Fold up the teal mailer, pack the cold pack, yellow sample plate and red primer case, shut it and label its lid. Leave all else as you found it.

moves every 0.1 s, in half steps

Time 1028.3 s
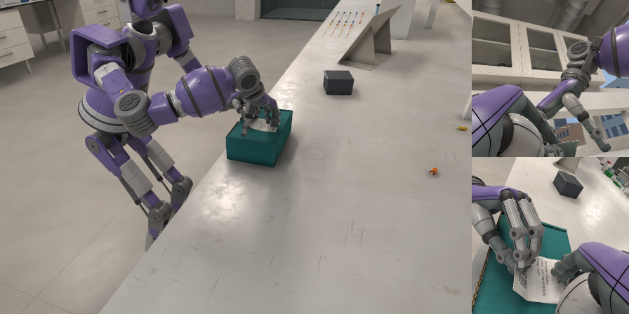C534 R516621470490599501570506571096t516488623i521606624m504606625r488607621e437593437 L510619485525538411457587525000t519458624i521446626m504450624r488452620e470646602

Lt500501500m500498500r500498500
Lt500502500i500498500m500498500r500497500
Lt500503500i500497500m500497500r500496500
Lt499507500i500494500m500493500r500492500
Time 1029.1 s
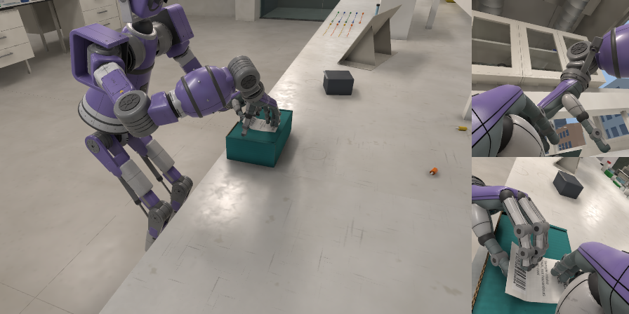C534 R516621469490599501570506571096t516488623i521606624m504607625r488607621e437593437 L509619484525538411458587525017t518470624i521438625m504439625r488439621e470646602

Lt495503500
Lt495501500
Lt495500500
Lt495499500
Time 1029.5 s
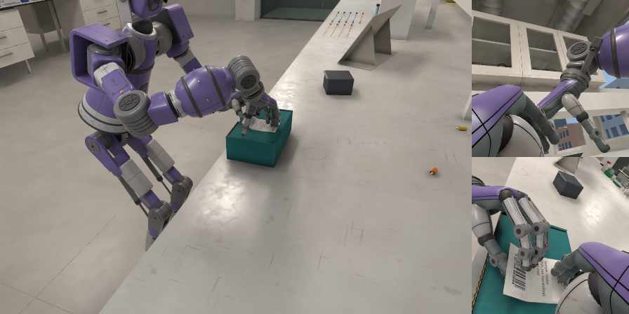C534 R516621470490599501570506571096t516488623i521606624m504607626r488607621e437593437 L509619484525538411457587525020t516472624i521438625m504438625r488438621e470646602

hold
Rm500501500 Lt495498500
hold
Lt496498500
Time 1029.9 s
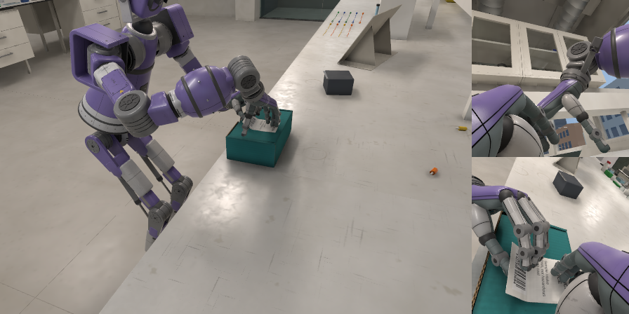C534 R516621469490599501570506571096t516488623i521606624m504607625r488607621e437593437 L509619484525538411457587525017t514470624i521438625m504438625r488438621e470646602

L501502504
L493500514m500499500
L482498526t498500499
L478494537501502497500
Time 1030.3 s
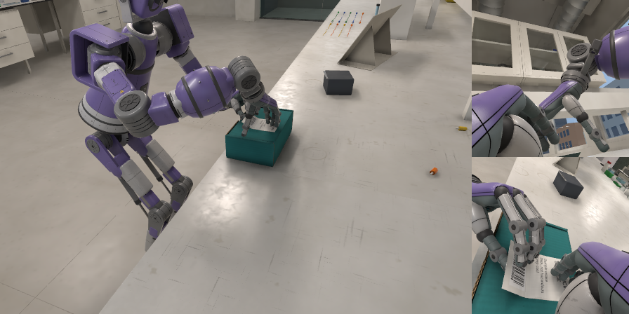C534 R516621470490599501570506571096t516488623i521606624m506608625r488607621e437593437 L508619487525538411457587525018t510470625i521438625m504438625r488438621e468647604

Rm497498501 L482490546507502495500t503498499
L501486558517504493500t503499500
R501510497m498497501 L518480566522508491500t503500501
R505510496m498497501 L523482558520506492500
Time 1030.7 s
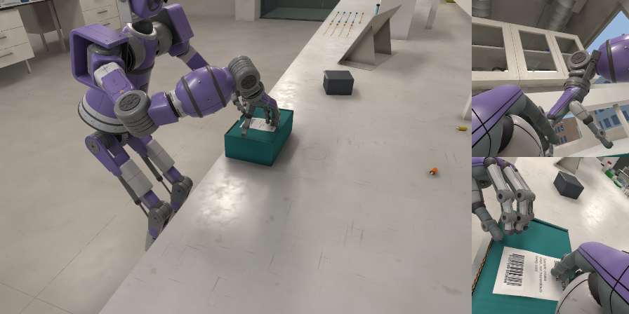C534 R516621470490599501570506571096t516488623i521606624m505608625r488607621e437593437 L507616499524545414463586535016t514469624i521438625m504437625r488438621e476637620

R509510494m497497501 L518488540517504493500
R510510492m497497501 L514492525511504496500
R512510491 L514494518507504497500
R505510496m496497501 L512496515506502498500
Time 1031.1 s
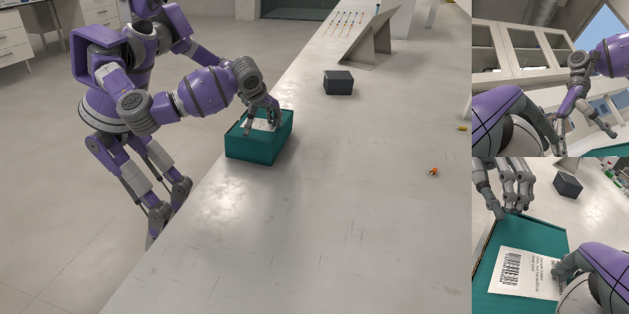C534 R518621469490599502570506571096t516488623i521606624m505607625r488607621e439593438 L510614506524552418467584544017t515469625i521438625m504437625r488438621e483626629

R496510500 L512496515506502498500
R486510501 L511496513
R480510504 L511496513506502498500
R476510505 L510494515506502498500
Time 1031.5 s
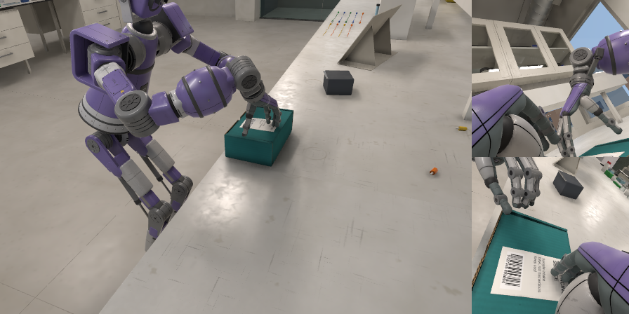C534 R516621470490599501570506571096t516488623i521606624m500609624r488607621e437593437 L512613509524555420469583547016t515469625i521438625m504437625r488438621e485621633

R475510508 L510494515506502498500
R473510508m501494502 L510496515506500498500
R473510508m502494502 L510496515506500498500
R475510508m502493502 L510494515506502498500
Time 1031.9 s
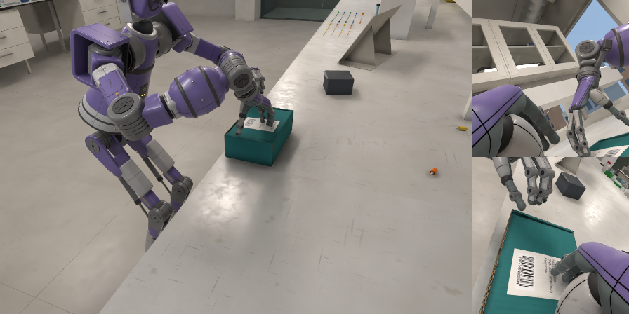C534 R511621471490600501571506570096t516488623i521606624m500609625r487607621e433594435 L515612513524558422471581551016t515469625i521438625m504437625r488438621e486615636

R475510508m503493502 L510494515506502498500
R475510508m503493502e486496493 L510496515506502498500
R475510508m504493502 L510496515506502498500
R473510508m504493502 L512494515506502498500
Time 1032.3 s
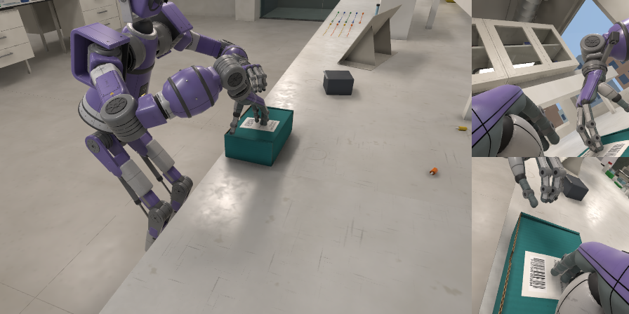C534 R507621473490600501571506570096t516488623i521606624m501607625r488607621e429594433 L517611516524560424473579554016t515469625i521438625m504437625r488438621e487609640

R474512510m504493502 L510496513506502498500
R475512508m504493501 L510496513506502498500
R475510508m503494501 L512496515506500498500
R473510508 L512494515506502498500
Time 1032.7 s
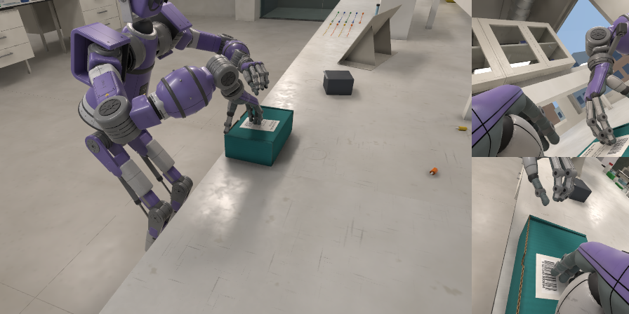C534 R502622475490600501571506570096t516488623i521606624m505605625r488607621e425594432 L519610519524563426475578558016t515469625i521438625m504437625r488438621e488603642

R473510508 L510494515506502498500
R475510508m501496501 L510496515506502498500
R477510507m501497501 L510496515506502500500
R483510505 L510496515506502498500
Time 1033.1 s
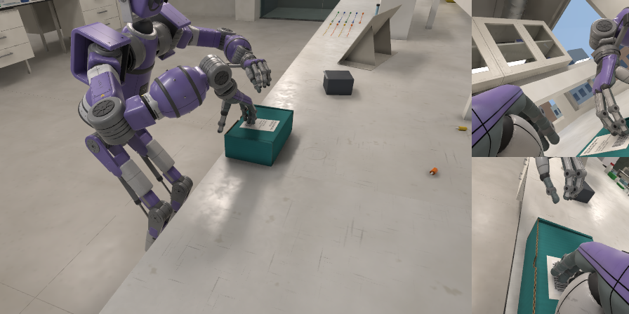C534 R497622477490600501571506570096t516488623i521606624m505604625r488607621e422594431 L521609523524566429477575561016t515469625i521438625m504437625r488438621e488596645

R492510501498498505500m501498502 L510496513506500498500
L506498509
L503498503
Rm501499501
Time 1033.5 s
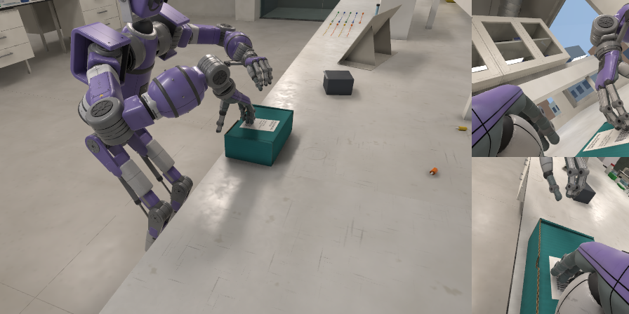C534 R497622477490600501571506570096t516488623i521606624m504605626r488607621e421594430 L522609525525567430478574563016t515469625i521438625m504437625r488438621e488593646

hold
hold
hold
Rm501500500
hold
hold
Rm501500501
Rm501501501
hold
hold
hold
hold
Rm501502500
hold
hold
hold
hold
hold
Rm500502501
hold
hold
Rm501503501
hold
Rm501503500
hold
hold
Rm501503500
Rm501504500
hold
hold
hold
hold
hold
hold
hold
hold
hold
hold
Rm500504500
hold
hold
Rm501505500
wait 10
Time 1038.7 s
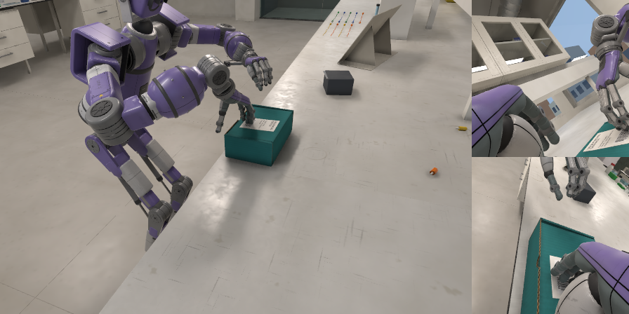C534 R496622477490599501571506570096t516488623i521606624m504606625r488607621e421594430 L522609525525567430478574563016t515469625i521438625m504437625r488438621e488593646

R503510512498500505500 L492496524t500505500i500495500m500496500r500495500
R505510524498502505500 L485492549t500510500i500490500m500490500r500489500
R505510530498502505500 L481488561t500515500i500485500m500485500r500485500
R505508530498502505500 L482490559t500517500i500483500m500483500r500483500
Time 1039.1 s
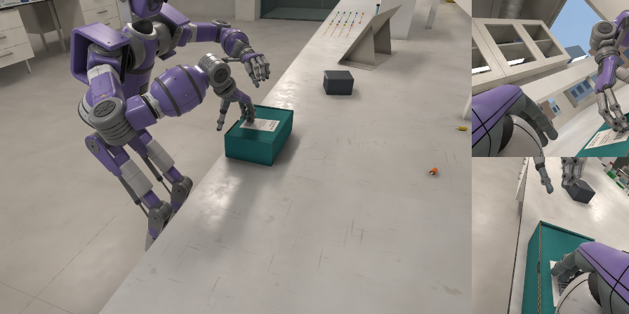C534 R497622480490599501572506569096t516488623i521606624m504607625r488607621e423595431 L520607533525567430478574563034t514478625i521429625m504428625r488428621e481589653

R505508524498502505500 L485492549t500513500i500487500m500487500r500487500
R504508522500502504500 L486494542
R504508520500502504500 L489494539
R504508511 L493496531
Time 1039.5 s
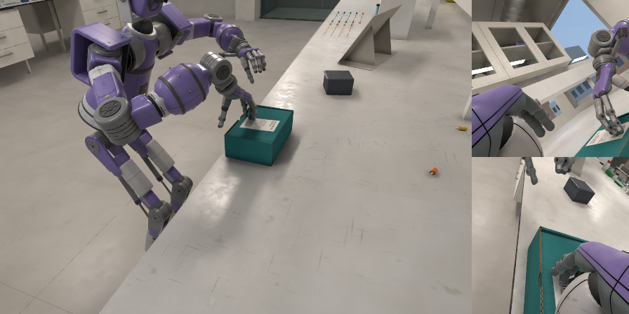C534 R498622485489599502573507568096t516488623i521606624m504608625r488607621e426595432 L517605543525567430478574563059t514490625i521416625m504416625r488415621e472584660

R506508504m500502500 L494496524
R509508501 L493500520
R511508500m500502499e512496502 L492500518e484474508
R508508499m499502499 L493496516
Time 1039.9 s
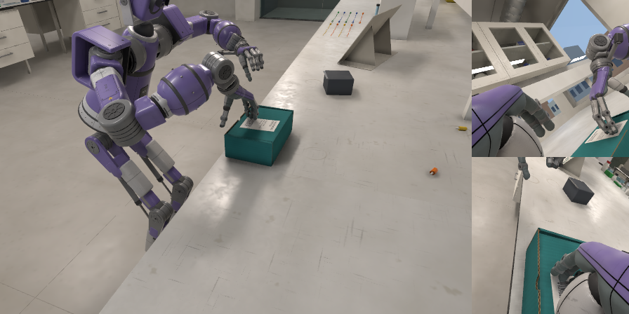C534 R500622485489599502573507568096t516488623i521606624m505607625r488607621e428596433 L515604547524567430478574564060t514491625i521416625m504416625r488415621e468580663

R510508498e503490503 L500498515500500500500e493448503
R510508498m499498500 L500508515e496452500
R519506493m498499501 L497500508e496460501
R528506489 Le500484500
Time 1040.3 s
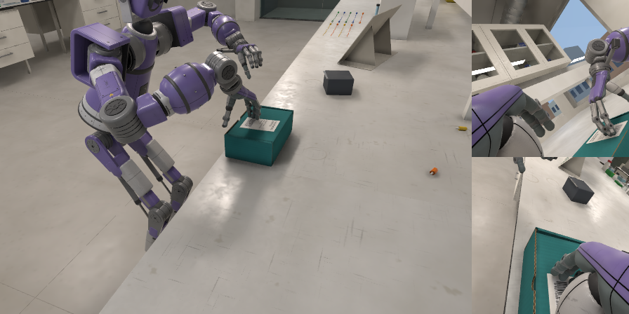C534 R502622485489599502573507568096t516488623i521606624m506607624r488607621e429595434 L514604550524567430478574564060t514491625i521416625m504416625r488415621e466571663

R532506487497502503500m497500502
R531506486
R531506486
R531508486m496501501
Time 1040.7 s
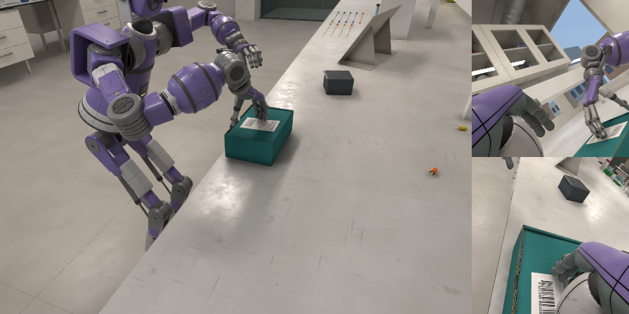C534 R508621483489599502573507568096t516488623i521606624m506606625r488607621e433594436 L514603550524567430478574564060t514491625i521416625m504416625r488415621e466571663

R533508485
R531508486
R531508486m496501500
R530508484
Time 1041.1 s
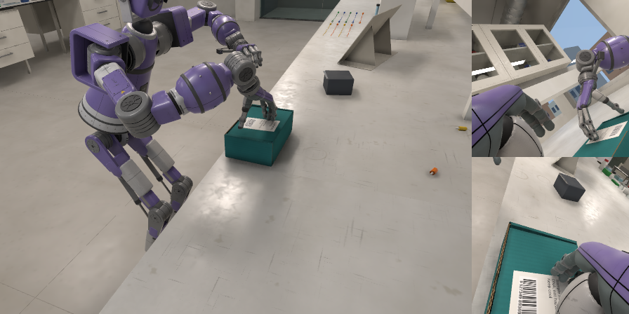C534 R515621480489599502573506568096t516488623i521606624m505606626r488607621e438594438 L514604550524567430478574564060t514491625i521416625m504416625r488415621e466571663

R527508481m496501500
R522508479
R509508473
R496508467
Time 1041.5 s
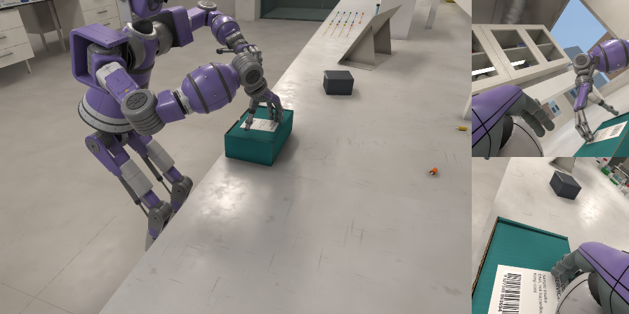C534 R519621477489599502573507568096t516488623i521606624m504609625r488607621e440593440 L514604550524567430478574564060t514491625i521416625m504416625r488415621e466571663

R489508466m497497501
R486506465m498494502
R485506467m499492502
R484506470m499490503
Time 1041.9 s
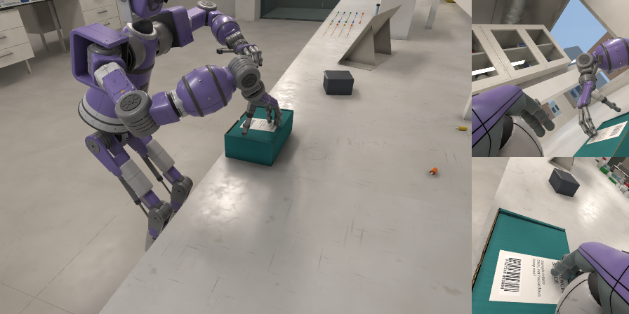C534 R516621470489599502573507568096t516488623i521606624m502613624r488607621e437593438 L514604550524567430478574564060t514491625i521416625m504416625r488415621e466571663

R480508478m500489503
R474508489m500488503 L500500500
R470508499m501488502
R468508506m502488502
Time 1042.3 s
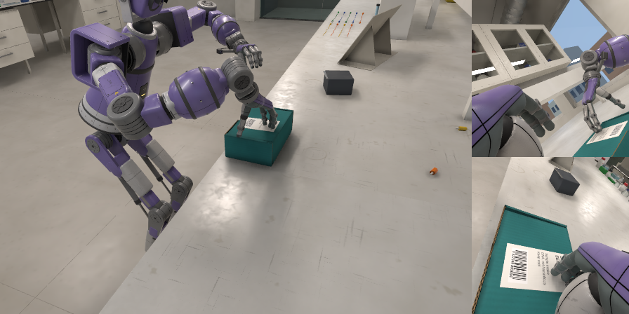C534 R512621468490599502573506568096t516488623i521606624m501609625r488607621e432594435 L514604550524567430478574564060t514491625i521416625m504416625r488415621e466571663

R467510509m502489502e478496487
R467508509m503491502
R467508509
R466510511
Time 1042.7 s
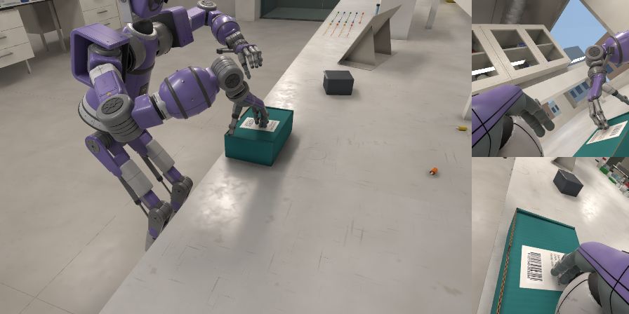C534 R506621470490599501574506567096t516488623i521606624m503603626r488607621e427593432 L514604550524567430478574564060t514491625i521416625m504416625r488415621e466571663

R466510511m503495501
R466510511m503496501
R466510511m503497501
R466510511m502498501
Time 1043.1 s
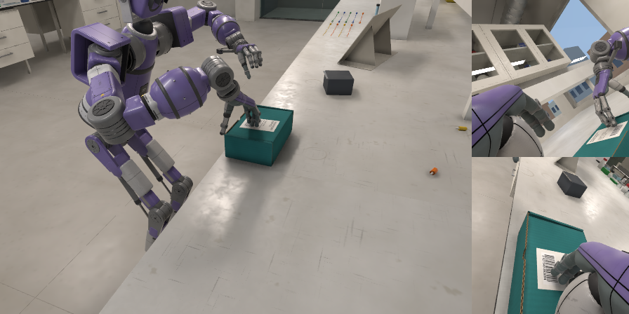C534 R500621472490599501574506567096t516488623i521606624m504602626r488607621e422594430 L514604550524567430478574564060t514491625i521416625m504416625r488415621e466571663

R466510511m502499501
R470510510m502499501
R481508505m502499501
R491508504m501499501
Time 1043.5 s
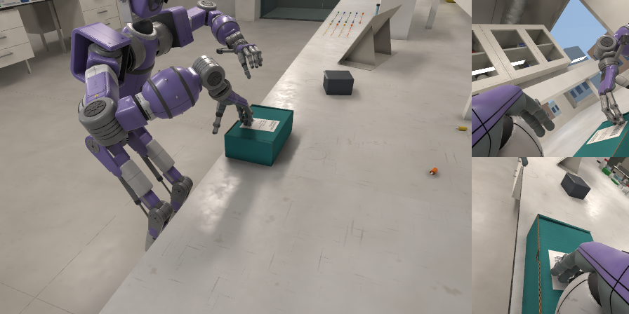C534 R494622474490599502574506567096t516488623i521606624m504605625r488607621e418594429 L514604550524567430478574564060t514491625i521416625m504416625r488415621e466571663

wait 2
Rm501499501
hold
R497506499
R497484499m501500501
